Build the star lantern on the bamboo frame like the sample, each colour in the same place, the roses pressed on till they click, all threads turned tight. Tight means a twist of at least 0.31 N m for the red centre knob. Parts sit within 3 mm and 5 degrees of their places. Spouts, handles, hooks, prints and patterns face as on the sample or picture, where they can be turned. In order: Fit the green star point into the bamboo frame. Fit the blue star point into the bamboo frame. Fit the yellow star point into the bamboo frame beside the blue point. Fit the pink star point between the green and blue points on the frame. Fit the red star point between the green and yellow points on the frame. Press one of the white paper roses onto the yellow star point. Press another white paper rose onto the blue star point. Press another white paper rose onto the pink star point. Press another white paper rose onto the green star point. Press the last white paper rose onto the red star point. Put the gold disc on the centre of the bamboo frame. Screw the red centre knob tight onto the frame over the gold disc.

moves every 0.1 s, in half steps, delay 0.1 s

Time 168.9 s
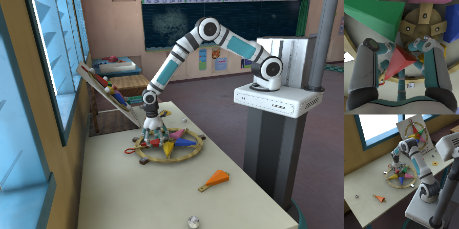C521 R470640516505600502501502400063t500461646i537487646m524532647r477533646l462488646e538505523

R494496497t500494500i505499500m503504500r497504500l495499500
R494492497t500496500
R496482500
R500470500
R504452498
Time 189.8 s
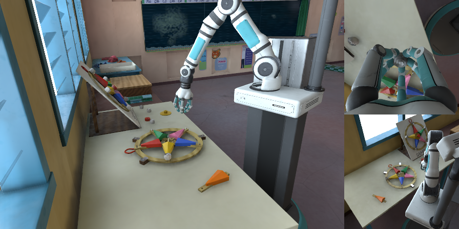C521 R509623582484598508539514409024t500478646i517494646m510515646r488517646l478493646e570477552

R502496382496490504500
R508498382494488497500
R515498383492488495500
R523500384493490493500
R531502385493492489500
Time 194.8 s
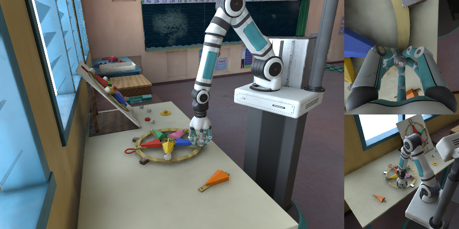C521 R528640508500600500558500419024t500478646i517493646m510514646r488516646l478493645e561482517

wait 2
R502496500t500506497i491503496m494492495r505493496l509503496
R502498500t500501500i499500500m500499500r501500500l501500500
Rt500499500i501500500m500501500r500501500l499500500
R502500502m500501500r500501500
Rt500499499i501500499m500501499r500501499l499500499
Rm501501499r499501499
Rt500495500i505499500m503504500r497504500l496498500
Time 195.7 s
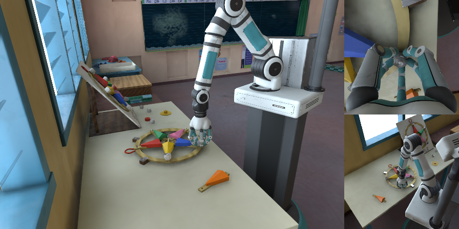C521 R528640508501600500558500419028t500475646i519492646m511516646r487518646l476492646e561481517

R502498500t500491500i511497500m508510500r494508500l491497500
R500496500t500489501i514496501m509512501r492510501l487496501
R500492502t500489501i514496501m509512501r492510501l488496501
R502482502l493498501
R502470502t500497500m503505500r497504500
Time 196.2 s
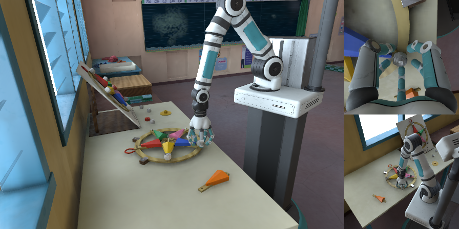C521 R528639508501600500558500419056t500463647i533488647m521528647r479529647l463488647e561481517

R500456502l501500500
R495442508l501500500
R481438526500502504500
R463440551499506508500
R447454571499508514500
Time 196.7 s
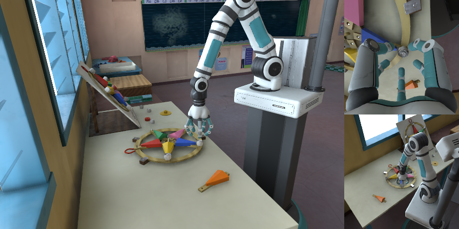C521 R525625511498600500557501418061t500461647i537488647m523532647r477531646l463488647e572474522

R435470586498508522500
R431486592500510524500
R429494593502512524500
R429498593504512520500
R429500593504512517500
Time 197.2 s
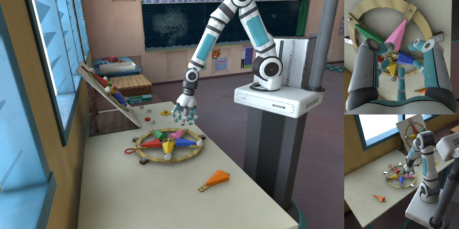C521 R506619535479598500548510413062t500461647i537488647m523532647r477531646l463488647e575472532

R427500593505514515500
R427500593505514515500
R429500593505514513500
R429500593505514509500
R427500593504514504500
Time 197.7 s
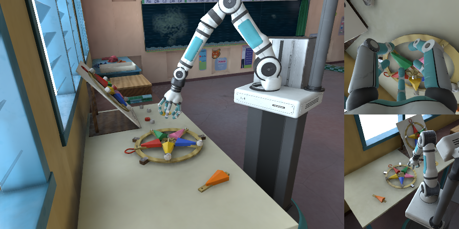C521 R485619561468594507535519408062t500461647i537488647m523532647r477531646l463488647e566477542

R427502593502514500500
R427506591501512494500
R431512588499510490500
R438522578497510490500
R447530567497508490500
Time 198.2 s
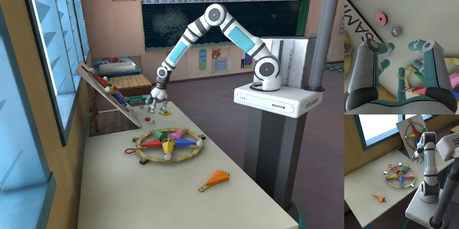C521 R465621587474596510525517405062t500461647i537488647m523532647r477531646l463488647e553490553

R463536549497504494500
R477538528498504498500
R491532513
R500522504
R502510502500500500500
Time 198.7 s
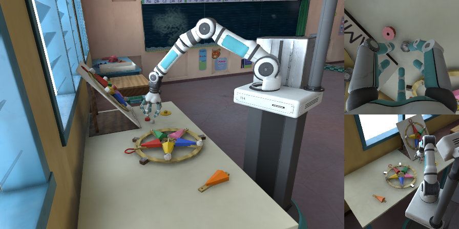C521 R457631597479597509522513403062t500461647i537488647m523532647r477531646l463488647e543504561

hold
hold
R502498498
hold
hold
R502496498
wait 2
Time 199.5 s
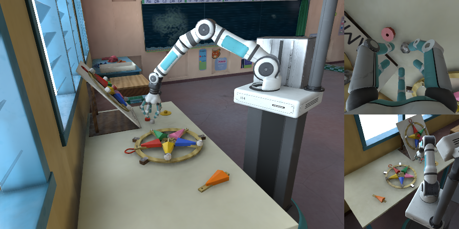C521 R457632597479597509522513403062t500461647i537488647m523532647r477531646l463488647e543506561

R502498498
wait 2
R504508502497500492500t500503500i496502500m498497500r502498500l504501500
R503522506494500481500t500505500i495502500m497496500r503496500l505502500
R501534506492500479500t500505500i495502500m497496500l505502500
R501540506490500479500t500505500i494502500m497496500r503496500l505502500
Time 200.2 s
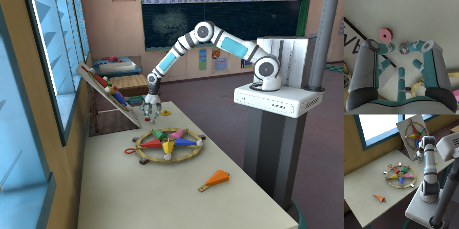C521 R458635597486599506523509403057t500464647i534489647m521530647r478530646l465488647e540510562

R504538504494500483500t500505500i494502500m497496500r503496500l505502500
R502532502495500489500t500505500i494502500m497496500r503496500l505502500
R502522500t500505500i494502500m497496500r503496500l505502500
R502514500500500498500t500505500i494502500m497496500r503496500l505502500
R502506500t500505500i494502500m497496500r503496500l505502500
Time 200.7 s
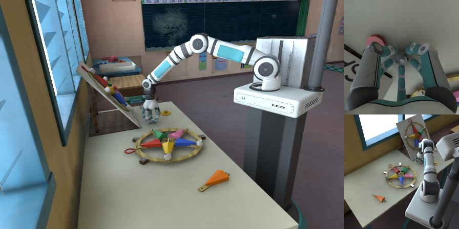C521 R458645598500600500524500403043t500471647i526491647m517524647r482524647l472491647e535523565

Rt500505500i494502500m497495500r503496500l505502500
Rt500505500i494502500m497495500r503496500l506502500
Rt500505500i494502499m497495500r503496500l506501500
Rt500505500i498501499m497495500r503496500l501500500
Rt500502499i495502497m498497498r502497498l505501498
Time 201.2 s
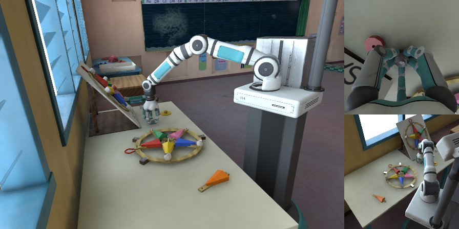C521 R458646598500600501524501403030t500478647i519494648m513518647r486520647l478493648e535524565

Rt500507496i488504493m494491494r506491494l512504493
Rt500509494i484505492m492489492r508488492l516505492
Rt500509495l515505492
R502486498i486505493r507489494l514504493
R502470498m493490494
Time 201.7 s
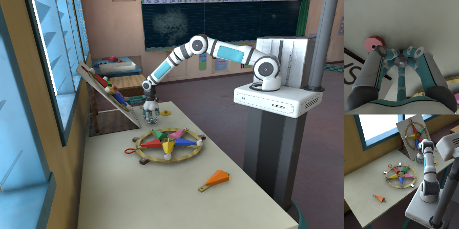C521 R458646598500600501524501403026t500480646i518494647m512517646r487518646l479494647e535524565

R502450498i487505493
R506436497500500502500
R524428484503496508500
R543426470506492517500
R556440459510490523500
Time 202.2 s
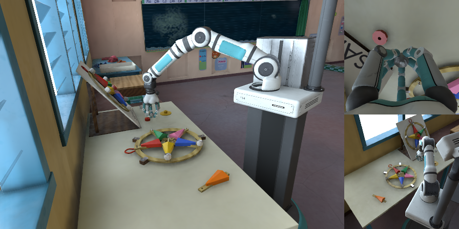C521 R460633596497600502525502403026t500480646i518494647m512517646r487518646l479494647e540512563

R561462454512488525500
R565476450512488525500
R580484442512484523500
R593488431508482517500
R596494425504480500500
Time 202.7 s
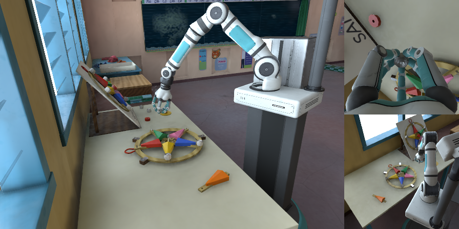C521 R477622583473596511534520408026t500480646i518494647m512517646r487518646l479494647e557486553

R594502427498480484500t500509496i486505493m493489494r507488494l515505493
R589508430491482469500t500510495i484506491m491488492r508487492l516505491
R583512434490484461500t500511494i483506490m490486491r510485491l518506490
R574522441491486465500t500512494i482507490l519506490
R563534450493488473500
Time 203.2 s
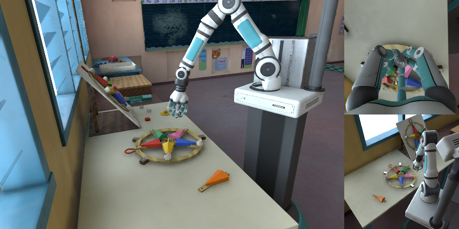C521 R502623563487599504552510415026t500480646i518494647m512517646r487518646l480494647e566477545

R544544466496492483500
R524546482497496492500
R511538493498498498500
R502524498
R502510500
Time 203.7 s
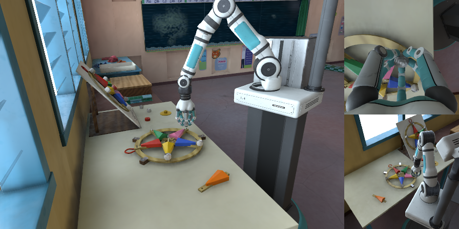C521 R512634555500600500558500419026t500480646i518494647m512517646r487518646l480494647e560482544

hold
hold
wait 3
R500500502
Rm490485491r509484491l519506489
hold
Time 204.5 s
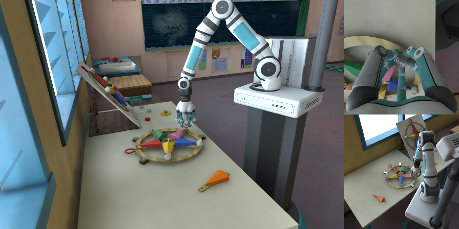C521 R512636555500600500558500419026t500480646i518494647m512517646r487518646l480494647e558483545

hold
R502500500
R502502502502500500500
R502504502
hold
R502504500
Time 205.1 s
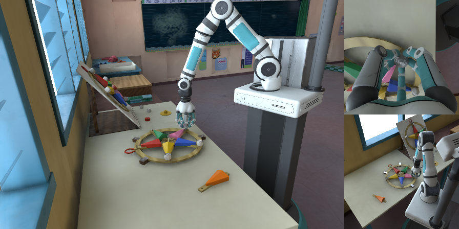C521 R512636556500600501558501419026t500480646i518494647m512517646r487518646l480494647e558483545

R502506500
R502510500
R502512500
R502512500
R502508500
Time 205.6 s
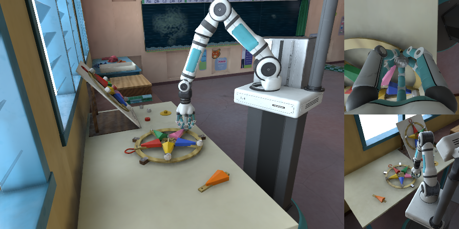C521 R512639556500600501558501419026t500480646i518494647m512517646r487518646l480494647e556485545

R502504500
hold
hold
R502510500
R502514500
R502518500
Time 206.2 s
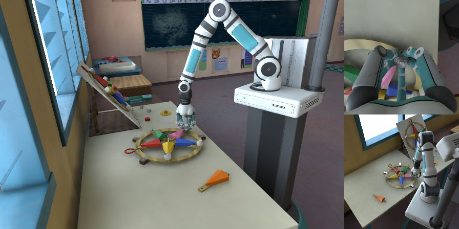C521 R512640556500600501558501419026t500480646i517494647m512517646r487518646l480494646e555485545

R502522500i481506489m490485490r511485491l518505490
R502524500
R502526500
hold
hold
R502516500
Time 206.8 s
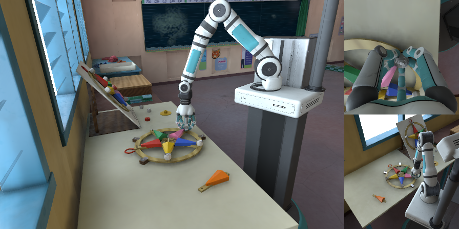C521 R512640556499600501558501419026t500481646i517494646m512517645r488518645l480494646e555486546

R502508500
R502500500
R502494500
R502492500
hold
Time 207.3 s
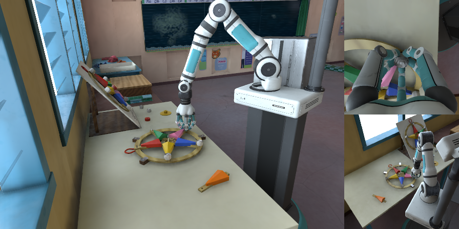C521 R512640556500600501558501419026t500480646i517494647m512517646r487518646l480494646e556485545

hold
R502496500t500506497i490503495m495493496r505492496l510503495
R502498500t500501500i499500500m500499500r500499500l501500500
Rt500499500i501500500m500501500r500501500l499500500
Rr500501500
Rt500499499i500500499m500500499r500500499l500500499
Ri501500499m501500499r499501499l499500499
Rt500495499i505498499m503504499r497504499l496498499
Rt500491500i512496499m506508500r494508500l491497499
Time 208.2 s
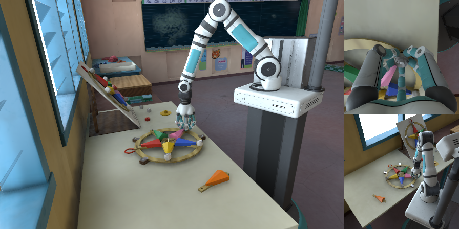C521 R512640556500600501558501419031t500478646i520493647m513519646r486520646l477493647e555485545

R502494500t500488501i514496500m507510501r493509501l489496500
R502490500t500488501i514496501m508510501r493509501l489496501
R502482500t500491501l492497501
R500470500
R500452500r499501500
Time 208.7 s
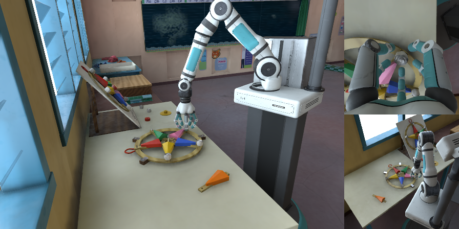C521 R512637556500600501558501419060t500462647i536488647m522530646r478531647l464489647e557484545

R502436498500500502500
R504422498503500512500
R506416499504498520500
R514428497502498516500
R520448498501500510500
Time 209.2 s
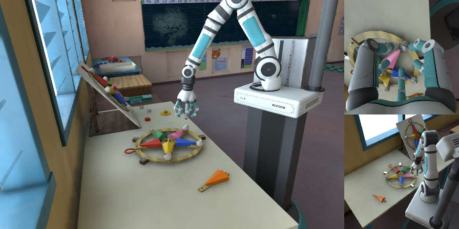C521 R513617555489599503558509419062t500461647i537488647m523531646r477532647l463488647e574473541

R520474496
R520494496
R512502497
R504500498
hold
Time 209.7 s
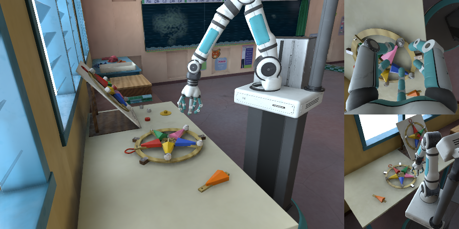C521 R517613555487599503558510419062t500461647i537488647m523531646r477532647l463488647e584468539

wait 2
B502493500
B505481500
B508467500
B511456500
B514448501
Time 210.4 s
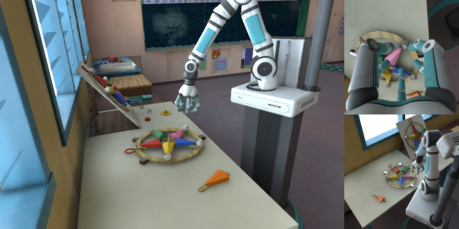C521 R511612559486599503558511419062t500461647i537488647m523531646r477532647l463488647e577468544

B515444501
B515443500
B514445500
B513450500
B511459500
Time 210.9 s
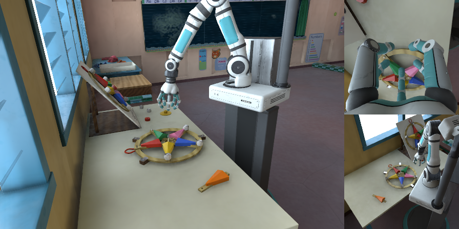C521 R482613579487599503558510419062t500461647i537488647m523531646r477532647l463488647e547468565

B508470500
B504483501
hold
hold
hold
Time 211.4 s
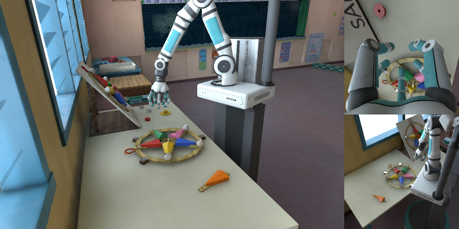C521 R473613585487599503558510419062t500461647i537488647m523531646r477532647l463488647e540468570

hold
hold
hold
hold
hold
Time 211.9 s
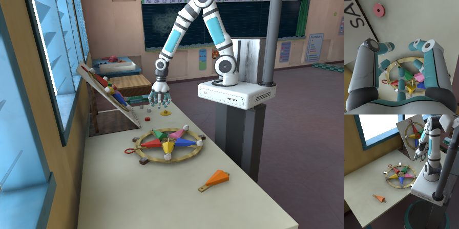C521 R473613585487599503558510419062t500461647i537488647m523531646r477532647l463488647e540468570

R495498512
R487498525
R480498540
R475500552502502502500
R465498567503504506500
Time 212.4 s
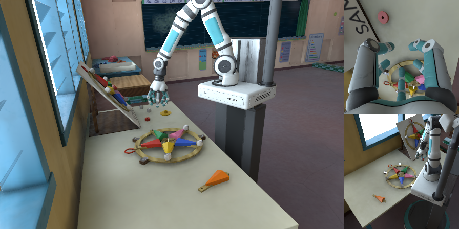C521 R470612592486599503558510419062t500461647i537488647m523531646r477532647l463488647e538469572

R458498582507504511500
R452498594512504517500
R450500599514504522500
R450500601512506517500
R447498603511508513500
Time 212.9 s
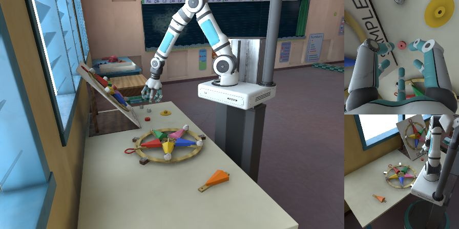C521 R456613617474596512552524418062t500461647i537488647m523531646r477532647l463488647e532473580

R445498605507508507500
R445500605506506503500
R445502605504506500500
R445504603502506500500
R446514601500506496500
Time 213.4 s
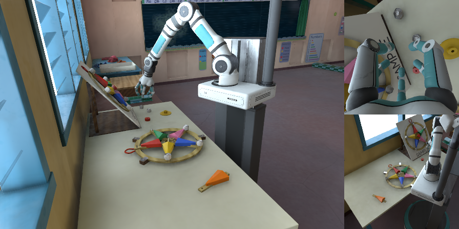C521 R441613647471594518546530417062t500461647i537488647m523531646r477532647l463488647e522483593

R450528595497506492500
R460544578495506489500
R468554559495504491500
R480554536497502494500
R490550519498502496500
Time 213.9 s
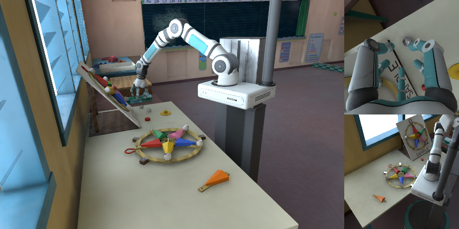C521 R429626669481597514545522413062t500461647i537488647m523531646r477532647l463488647e508507609

R495536508
R500524502
R502510498
R502502498
hold
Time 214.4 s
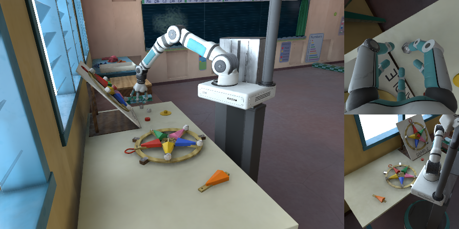C521 R428632670481597514544521413062t500461647i537488647m523531646r477532647l463488647e506512611

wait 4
R502498496
hold
R500496498
hold
hold
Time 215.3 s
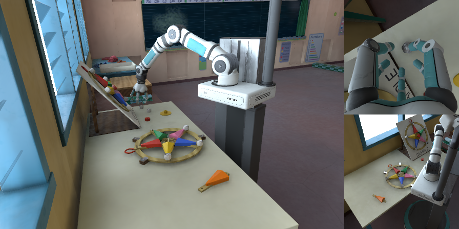C521 R428632670481597515544522413062t500461647i537488647m523531646r477532647l463488647e506511611

R504510504493500491500t500504500i496501500m498498500r502497500l504501500
R507524511486500482500t500506500i494502500m497496500r503496500l505502500
R507536513484500480500t500506500r503496500l505502500
R507538511486500482500t500506500i494502500m497496500r503496500l505502500
R507536507489500487500t500506500i494502500m497496500r503496500l505502500
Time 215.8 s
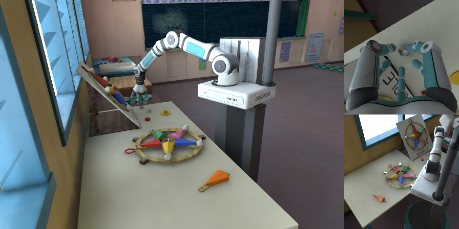C521 R429637672492599506546509412054t500466647i532490647m521528646r479529647l467489647e503521614

R506532505493500489500t500506500i494502500m497496500r503496500l505501500
R504524502t500506500i494502500m497496500r503496500l505501500
R502516500t500506500i494502500m497496500r503496500l505501500
R502506498500500500500t500506500i494502500m497496500r503496500l505502500
R502502498t500506500i494502500m497496500r503495500l505502500
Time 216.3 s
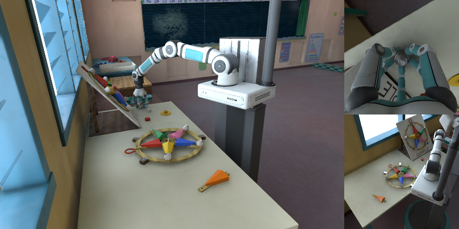C521 R430646673500600500546500411039t500475647i524492647m517523647r483523647l474491647e500534617

Rt500506500i494502500m497496500r503495500l505502500
Rt500506500i494502500m497496500r503495500l506502500
Rt500501499i498501499m497496500r501499499l506502499
Rt500503498i496501498m499498499r502497498l502501499
Rt500508496i489503494m495493495r507491495l508503495
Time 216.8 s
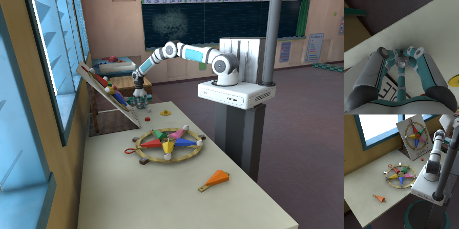C521 R430646673500600500546500411029t500481648i519494648m514519647r485520648l479493648e500534617

Rt500513494i483505491m491488492r510486492l514505492
R500496500t500515492i479506488m488484489r513483489l518506489
R500484500m489485490
R502470498
R502454496t500513493l517506491
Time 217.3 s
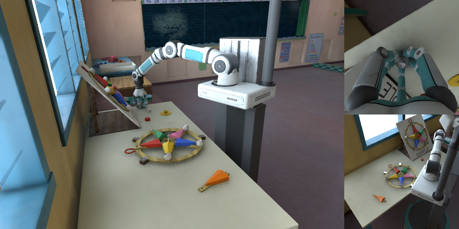C521 R430645673500600500546500411026t500483646i518495647m513518646r486519647l481494646e500534617

R505442492
R510432479503500506500
R518432464509500513500
R523442450512498517500
R528462441516498520500
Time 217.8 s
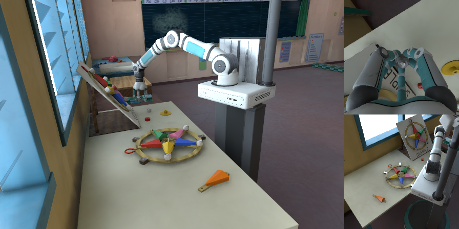C521 R432630669495600503546505411026t500483646i518495647m513518646r486519647l481494646e505515613

R529474435516498522500
R534478421514498524500
R542484404512496521500
R545492390509496515500
R542498386501496508500
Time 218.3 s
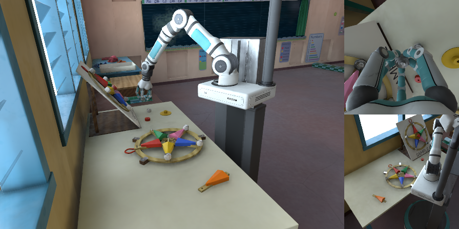C521 R441621646472594518545529415026t500483646i518495647m513518646r486519647l481494646e518486595

R538500385496494502500
R538500385494494499500
R536500385492494499500
R532498385492494497500
R530498384491494493500
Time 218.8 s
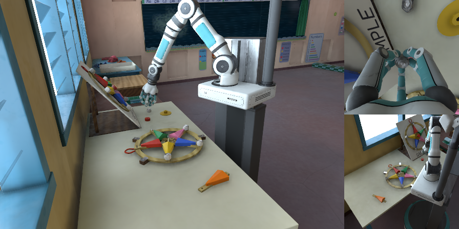C521 R451622614470594513548527417026t500483646i518495647m513518646r486519647l481494646e524478581

R528498384491494491500
R524500384489494489500
R522500382489494487500i480504488l516507490
R518504383490496481500
R516508385491496473500
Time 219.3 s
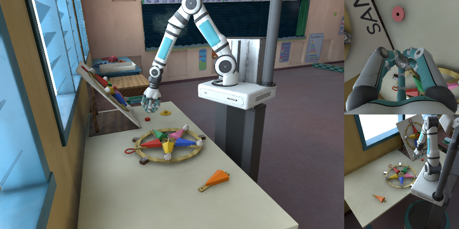C521 R458622584477597505554517418026t500483646i518495647m513518646r486519647l481494646e526475571

R513518395493496471500
R509528408496498476500
R505538434498498484500
R504546462497498492500
R504542484
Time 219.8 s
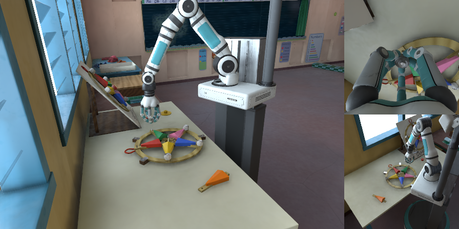C521 R461628558499600501558501419026t500483646i518495647m513518646r486519647l481494646e517480560

R500530496500500500500
R502518500
hold
hold
hold
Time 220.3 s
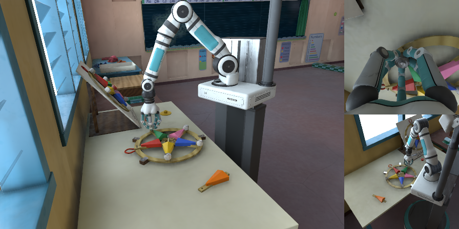C521 R462636555500600500559500419026t500483646i518495647m513518646r486519647l481494646e511484559

hold
hold
R500498502
hold
R502498502
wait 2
R502502504m488485491l516507491
R501504506
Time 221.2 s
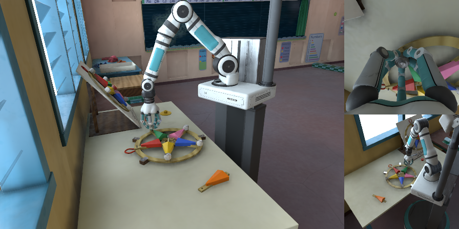C521 R462636556500600500558500419026t500483646i518495647m513518646r486519647l481494646e511484559

R502504504
hold
R502504500
R502506500
R502508500
